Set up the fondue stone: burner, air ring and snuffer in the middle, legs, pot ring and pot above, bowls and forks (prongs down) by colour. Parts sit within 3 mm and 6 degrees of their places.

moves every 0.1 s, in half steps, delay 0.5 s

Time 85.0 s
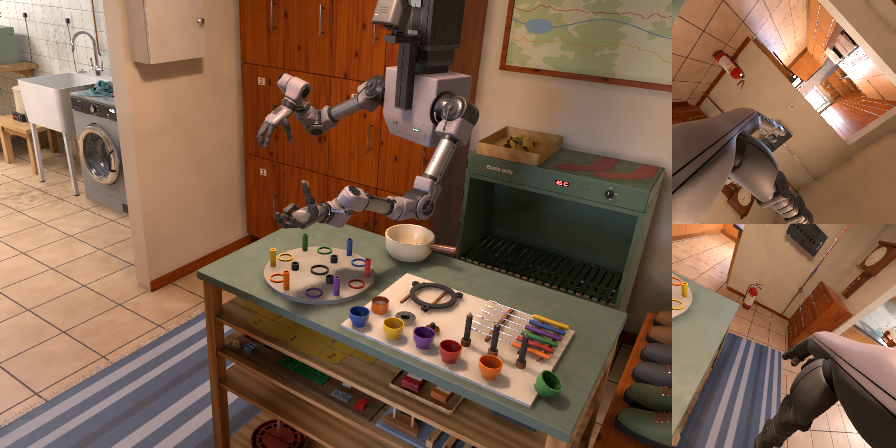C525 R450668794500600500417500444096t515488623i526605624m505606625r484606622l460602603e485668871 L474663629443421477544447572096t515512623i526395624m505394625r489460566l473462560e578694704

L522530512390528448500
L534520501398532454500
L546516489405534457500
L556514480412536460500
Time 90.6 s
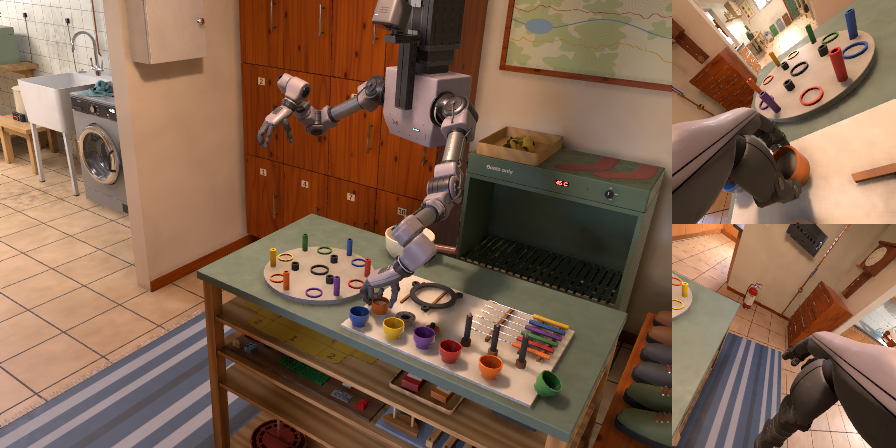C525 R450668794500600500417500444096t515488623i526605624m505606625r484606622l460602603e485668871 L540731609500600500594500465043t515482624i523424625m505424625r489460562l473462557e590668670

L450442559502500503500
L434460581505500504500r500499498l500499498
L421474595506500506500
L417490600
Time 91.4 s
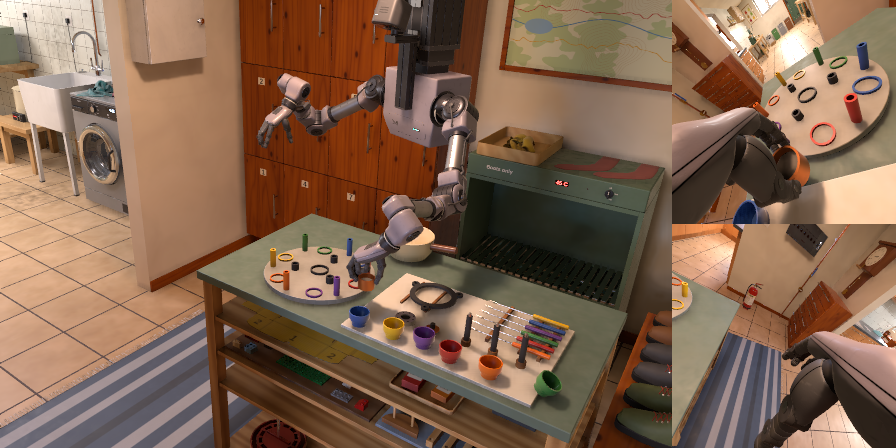C525 R450668794500600500417500444096t515488623i526605624m505606625r484606622l460602603e485668870 L525717626497600502594503465042t515482624i523424625m505424625r488458556l473461552e595680678

L428516583503500505500
L449528562
L470536539501500502500
L488528515
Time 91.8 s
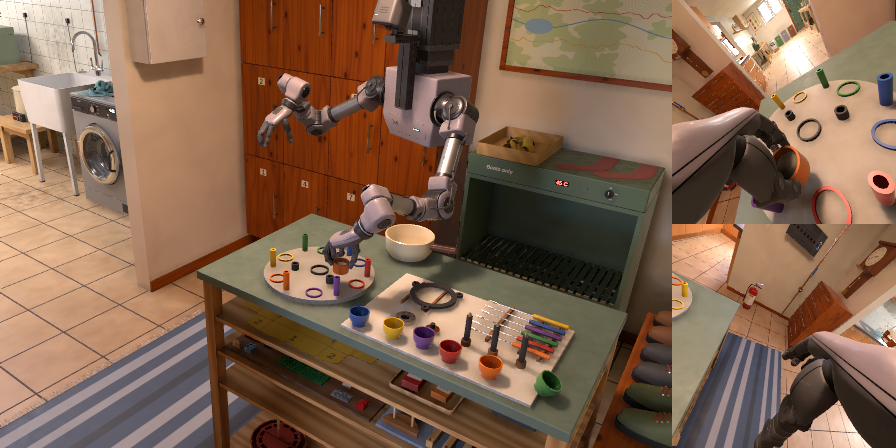C525 R450668794500600500417500444096t515488623i526605624m505606625r484606622l460602603e485668870 L507717647494600504593507465042t515482624i523424625m505424625r488457555l472460551e586688691

L497512502
L499502498
hold
hold
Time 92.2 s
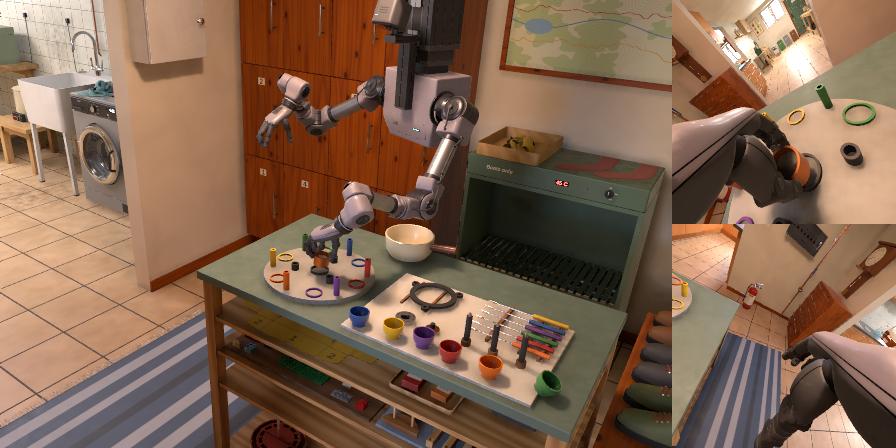C525 R450668794500600500417500444096t515488623i526605624m505606625r484606622l460602603e485668870 L495723661492599506593510465042t515482624i523424625m505424625r488457555l472460551e578692702

L502500499
L502504499501500502500
L502506499501500504500
L503508501
L502508499500500500500
L502506496
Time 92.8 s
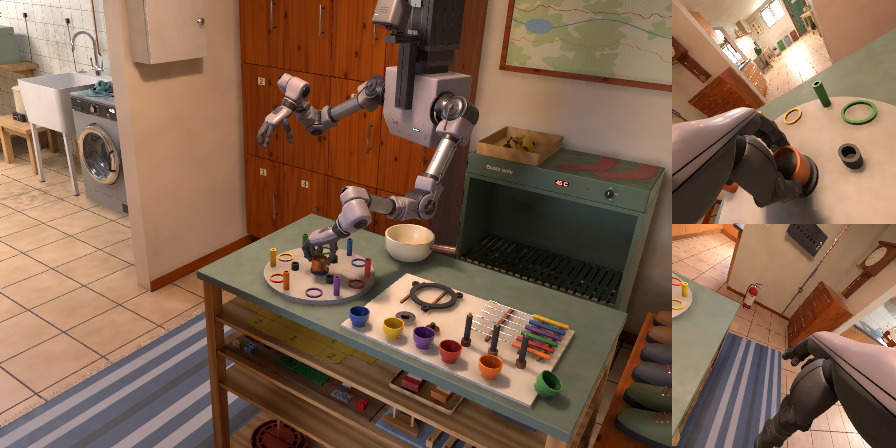C525 R450668794500600500417500444096t515488623i526605624m505606625r484606622l460602603e485668871 L495725662491599506593510465042t515482624i523424625m505424625r488457555l472460551e578692702

L501504497498500497500
L498504501493500490500
L495504503491500487500
L495504503492500491500
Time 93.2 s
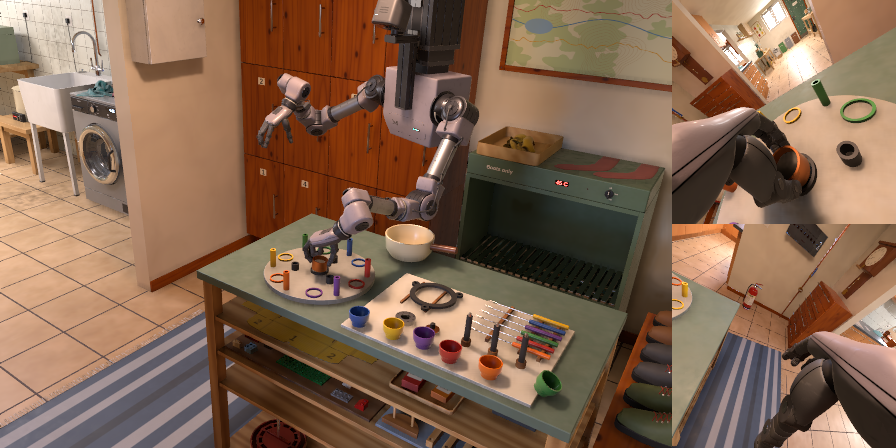C525 R450668794500600500417500444096t515488623i526605624m505606625r484606622l460602603e485668871 L495726662490599506593512465042t515482624i523424625m505424625r488457555l472460551e579693702

L497504502494500494500
hold
L498500501
Lt503483497
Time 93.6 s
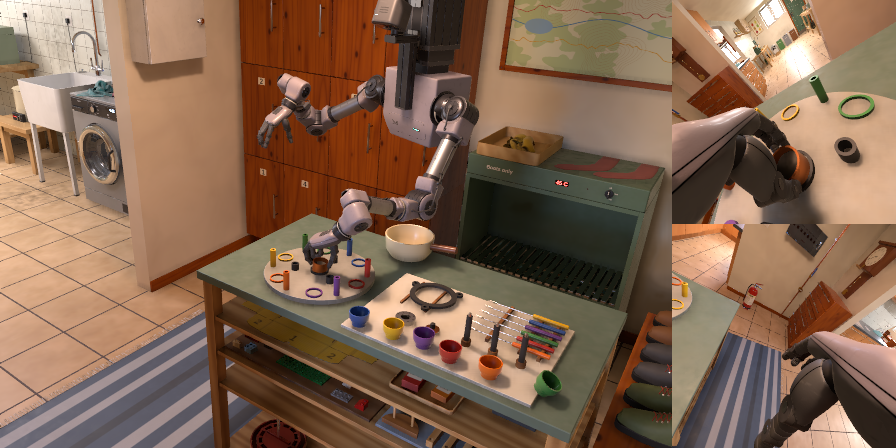C525 R450668794500600500417500444096t515488623i526605624m505606625r484606622l460602603e485668871 L495728661494600504593506465042t515482624i523424625m505424625r488457555l472460551e576692704

hold
Lt501491499i500504499m500504499
L500500500500498500500t499500500i500501500m500499500
Lt499500500i500499500
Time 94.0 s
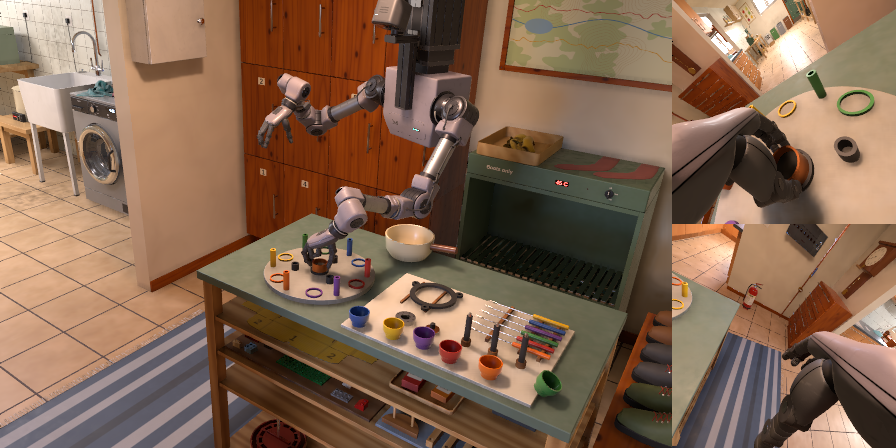C525 R450668794500600500417500444096t515488623i526605624m505606625r484606622l460602603e485668871 L495728662498600500594502465042t515482624i523424625m505424625r488457555l472460551e574692705

Lt499501500m500499500
Li500499500
Lt500501500i500499500m500499500
Lt500505500i500495500m500495500r500500501
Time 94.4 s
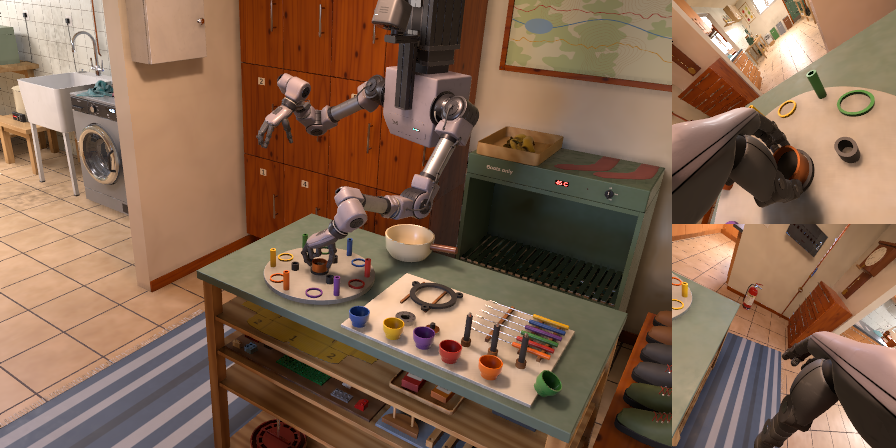C525 R450668794500600500417500444096t515488623i526605624m505606625r484606622l460602603e485668871 L495728662498600500594502465043t516482624i523424625m505424625r488457555l472460551e574692706

Lt500506500r500502505l500501504
Lt500504500i500497500m500497500r500501505l501502505
Lt500501500r500501505l501502506
L502490499m500501500r500501505l500501504
L502468499r500501505
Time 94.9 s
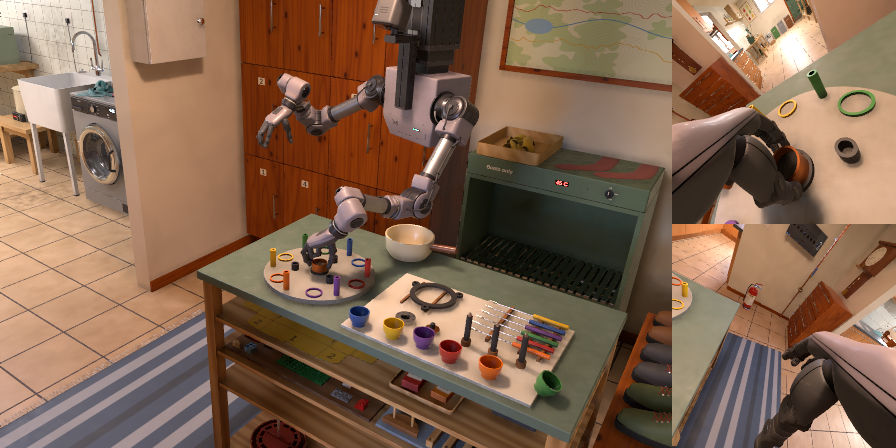C525 R450668794500600500417500444096t515488623i526605624m505606625r484606622l460602603e485668871 L495728662498600500594502466049t515485625i523421625m505420625r488457556l472460551e574692706

L510454489500498500500t500503500i500497500m500497500l500500501
L528454470500494500500t500504500i500496500m500495500l500500501
L550464446502488499500m500496500
L569478426502482499500r500501501
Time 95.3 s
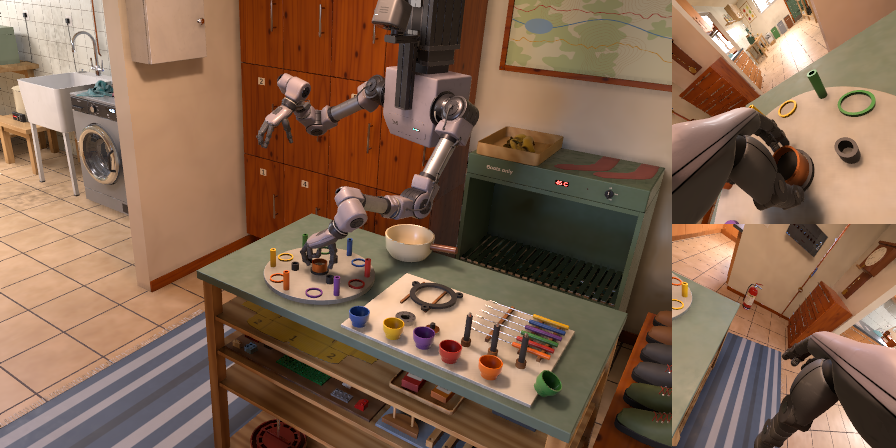C525 R450668794500600500417500444096t515488623i526605624m505606625r484606622l460602603e485668871 L495728662498600500594502466056t515489625i524418625m505418625r489459562l473462558e574692706

L581486416500478500500
L585490411500476500500
L587494407502476499500
L584496409502476499500
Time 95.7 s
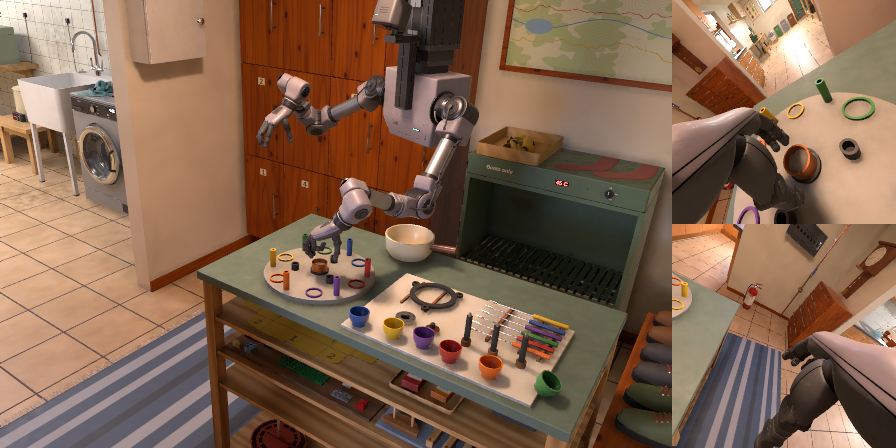C525 R450668794500600500417500444096t515488623i526605624m505606625r484606622l460602603e485668871 L501718655498600500596502470063t515492625i524415625m505414625r489459566l473462559e579691700

L585500411499476498500
L585506411499476498500
L584514412500476500500
L584518412500476500500
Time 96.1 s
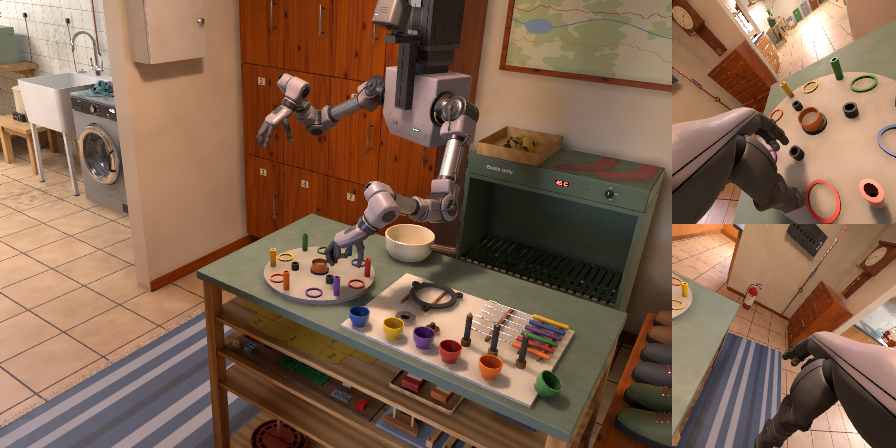C525 R450668794500600500417500444096t515488623i526605624m505606625r484606622l460602603e485667871 L519716636499600500599501487063t515492625i524414625m505414625r489460566l473462559e597689687

L584524412499476498500
L576526419499478498500
L562530433499482498500
L543532455498488501500
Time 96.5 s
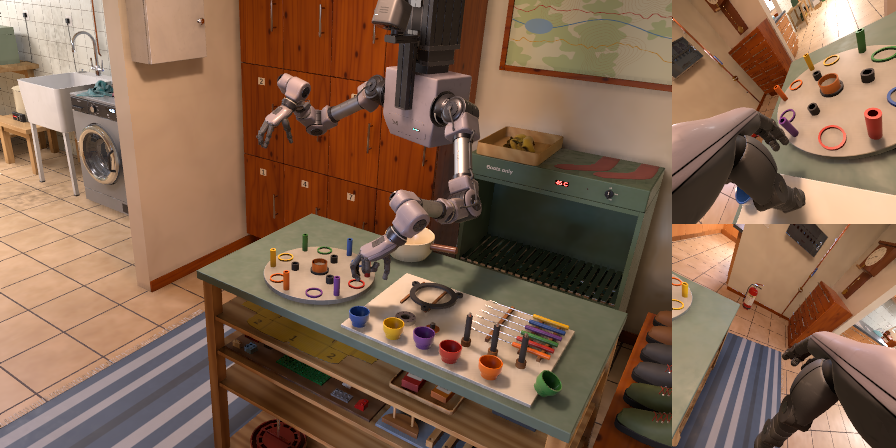C525 R450668794500600500417500444096t515488623i526605624m505606625r484606622l460602603e485667871 L538717617499600501600501506063t515492625i524414625m505414625r489460566l473462559e612682678

L522528479498494501500
L511520491499496498500
hold
hold
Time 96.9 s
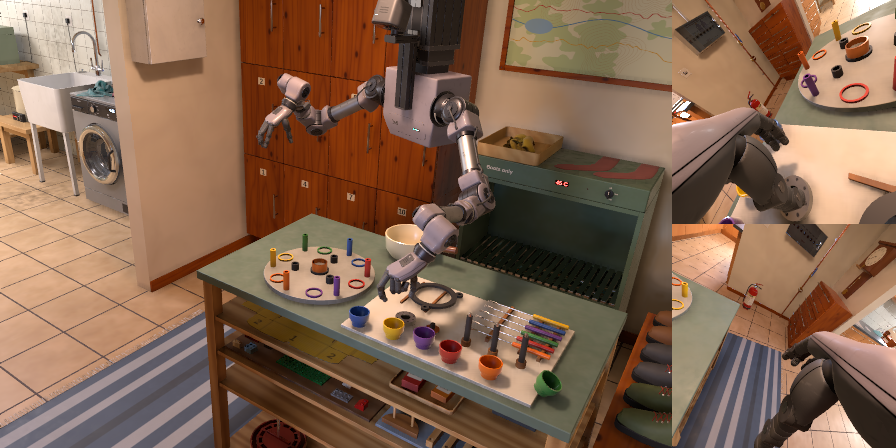C525 R450668793500600500417500444096t515488623i526605624m505606625r484606622l460602603e485667871 L554723599500600501598500522063t515493625i524414625m505414625r489460566l473462559e617675673

hold
hold
L498516501
L497532499500502500500
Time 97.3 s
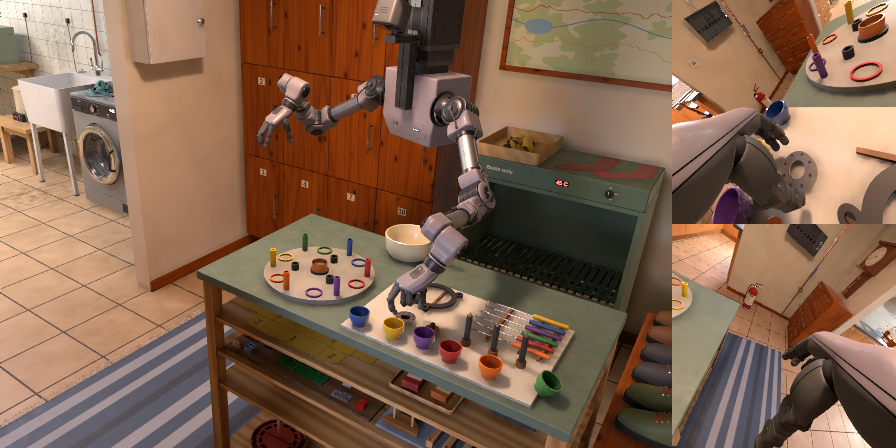C525 R450668794500600500417500444096t515488623i526605624m505606625r484606622l460602603e485668871 L557727596500600501597500525063t515493625i524414625m505414625r489460566l473462559e617675672

L496534501
L497526499498500501500t500499500i500502500m500502500
L500518500t500495500i500505500m500505500
Lt500492500m500508500
L500502500t500496500i500505500m500505500
